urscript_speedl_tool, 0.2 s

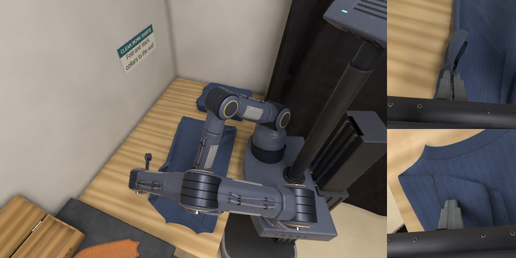R -3 957 377, 3 98 -20, -82 14 55, 0. L -214 855 481, 6 86 51, 98 3 -18, 3. Base. Camera 980, -3 74 67, 100 5 0

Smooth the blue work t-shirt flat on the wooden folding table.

speedl(in_tool([-0.004, 0.003, -0.001, 0.00, 0.00, 0.00]), a=5) # right
rq_move(255) # right
speedl(in_tool([0.005, 0.003, 0.003, 0.00, 0.00, 0.00]), a=5) # left
rq_move(255) # left
set_base([0.000, 0.000, 0.00])
